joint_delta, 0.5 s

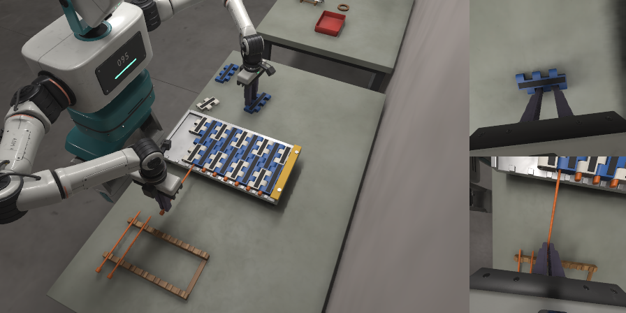R joints 108 54 -115 120 -86 76 -28, 389 -232 915, 0 0 -100, 100 2 0, 5. L joints 96 67 -110 111 -93 76 36, 411 334 865, 0 0 -100, -14 -99 0, 29. Torso joints 367. Base. Camera 796 -577 1827, -27 53 -80, 90 45 0

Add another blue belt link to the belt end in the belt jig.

R499499501500500500501495 L500500500500500499500471 B500500500
